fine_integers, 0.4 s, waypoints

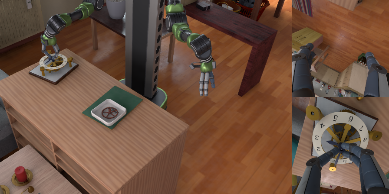R 539 -287 901, 2 5 -100, -38 92 4, 5, tips 0 -11 144, 12 11 145, -12 11 146. L 532 685 1057, 33 34 -88, -94 6 -33, 126, tips 0 75 145, 12 -74 147, -12 -74 147. Base. Camera 1761 930 2073, -67 -32 -67, -46 89 4
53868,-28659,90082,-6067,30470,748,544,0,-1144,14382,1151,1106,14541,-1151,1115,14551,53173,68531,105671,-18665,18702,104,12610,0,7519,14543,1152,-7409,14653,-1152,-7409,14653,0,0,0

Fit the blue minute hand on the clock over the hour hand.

53850,-28676,89678,-6067,30467,744,0,0,-707,14266,1152,641,14363,-1152,642,14372,53174,68528,105676,-18673,18707,96,12610,0,7519,14543,1152,-7410,14652,-1151,-7410,14652,1,-7,-2
